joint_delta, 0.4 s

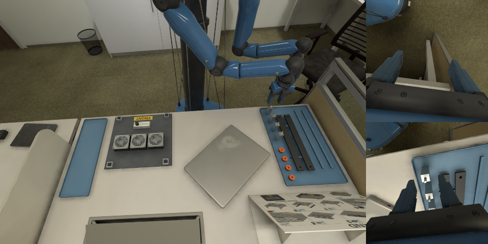R joints -47 33 75 0 -107 70, 451 179 862, 0 0 -100, 39 92 0, 44. L joints 34 -7 121 0 -113 -57, 334 384 822, 2 1 -100, 39 92 2, 90. Torso joints 647. Base. Camera 820 -478 1598, -53 20 -83, 43 90 -6

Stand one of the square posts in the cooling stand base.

R506490427500582499500 L501501499500500499500 B500500500
